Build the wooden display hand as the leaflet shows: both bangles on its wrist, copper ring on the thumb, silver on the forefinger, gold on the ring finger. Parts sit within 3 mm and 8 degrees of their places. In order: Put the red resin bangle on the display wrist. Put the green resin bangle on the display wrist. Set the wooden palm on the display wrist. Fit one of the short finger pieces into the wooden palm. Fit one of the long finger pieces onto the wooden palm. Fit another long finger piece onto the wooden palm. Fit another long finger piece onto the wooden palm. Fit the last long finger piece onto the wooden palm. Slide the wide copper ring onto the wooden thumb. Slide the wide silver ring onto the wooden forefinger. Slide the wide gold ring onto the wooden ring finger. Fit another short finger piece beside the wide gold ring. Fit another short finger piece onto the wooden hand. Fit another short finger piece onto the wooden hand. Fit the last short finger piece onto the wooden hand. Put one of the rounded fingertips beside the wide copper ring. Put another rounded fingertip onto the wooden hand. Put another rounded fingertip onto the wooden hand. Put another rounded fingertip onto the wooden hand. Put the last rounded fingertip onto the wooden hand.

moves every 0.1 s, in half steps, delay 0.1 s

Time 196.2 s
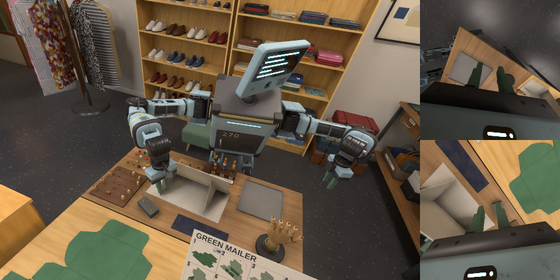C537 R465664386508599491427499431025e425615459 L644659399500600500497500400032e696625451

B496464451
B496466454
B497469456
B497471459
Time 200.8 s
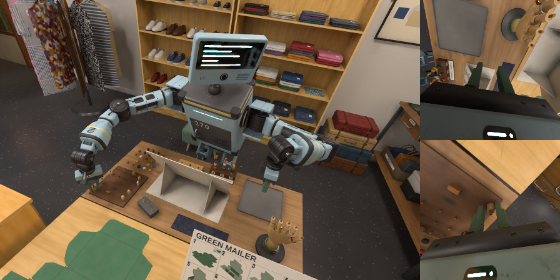C537 R371717422500600500412500453017e394640492 L574659390500600500466500406032e641626423

hold
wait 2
R500482500
R504460499500502500500
R515434498
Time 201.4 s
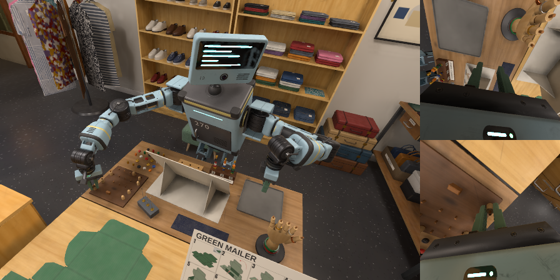C537 R371716422500600500412500453015e393639493 L574659390500600500466500406032e641626423

R527420499498502500500
R538412497
R546412497500504498500
R551414495500504498500
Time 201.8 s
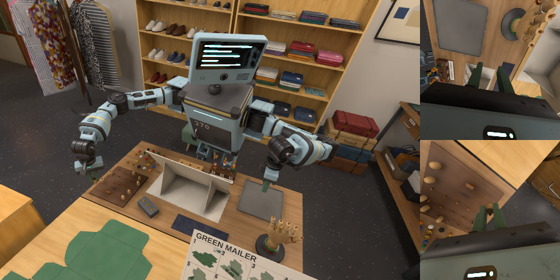C537 R376700422500600499411499454015e391631497 L574659390500600500466500406032e641626423

R555416495e500454508
R557418496500502498500e503454505
R557418494499504498500
R559418495
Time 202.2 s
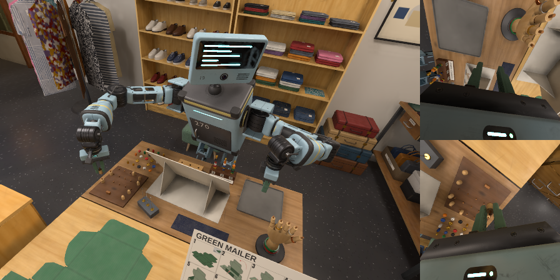C537 R388681421500600498410500456015e390621499 L574659390500600500466500406032e641625423

R557416494500502500500
R557422496500504500500
R553428495499504498500
R540444496
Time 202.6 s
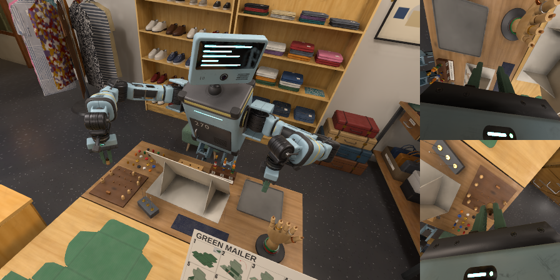C537 R401663420501600497409500458015e392613498 L574659390500600500466500406032e641626423

R530462497
R515480500
hold
hold
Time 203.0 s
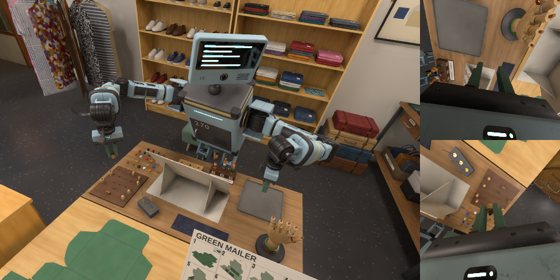C537 R407654420502600497409500459015e394609497 L574659390500600500466500406032e641626423

hold
B500501501
B500504505
B501508511
B501512518
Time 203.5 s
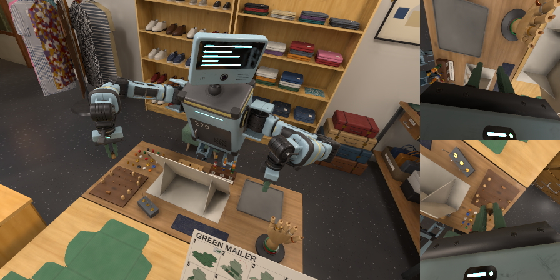C537 R408654419502600497409501459015e394609496 L575659390500600500466500406032e642626423

B501516524
B501520529
B502524533
B502527538
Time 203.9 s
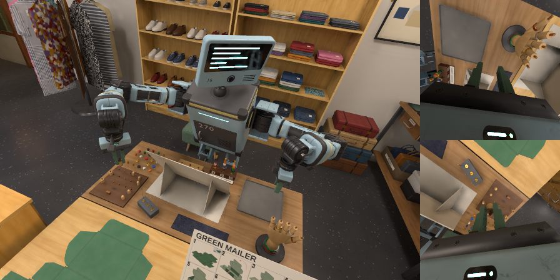C537 R421654408502600497412501452015e402609483 L590659390500600500473500404032e654626428

B502530542
B502532546
B502534549
B502536551
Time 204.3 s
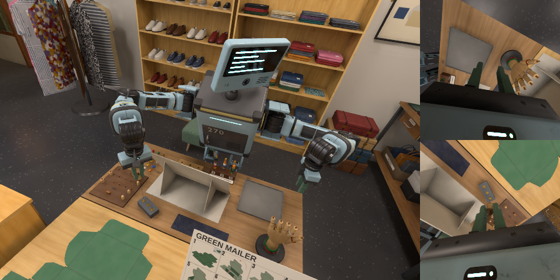C537 R447654389502600498419501442015e419609461 L617659392500600500485500401032e676626438

B502537552
B501538554
B501538554
B502538554
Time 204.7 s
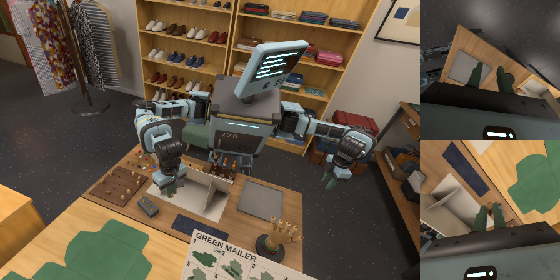C537 R484654370503600498429501430015e444609437 L650659401500600500501500400032e701626455

B502537553
B502536551
B502535549
B502533546
